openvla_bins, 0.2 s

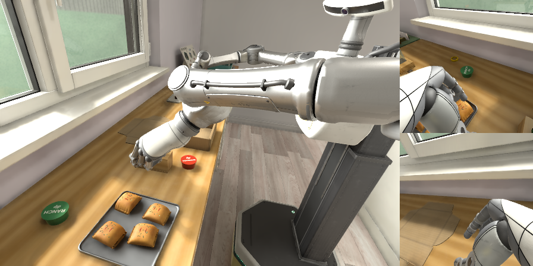R -86 -231 1113, 0 96 -27, -99 4 14, 23, tips 14 24 134, 16 78 136, 7 47 80, -11 44 71. L -133 66 546, -31 53 79, 78 -34 53, 39, tips 12 -13 134, 16 -89 135, 6 -47 80, -10 -44 71. Base. Camera 468, 7 -87 -48

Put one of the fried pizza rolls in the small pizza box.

128 128 128 128 128 128 55 128 128 128 128 128 128 128 128 128 128 128 128 121 152 100 132 108 127 97 128 128 128 128 128 128 128 128 128 128 128 128 128 128 128
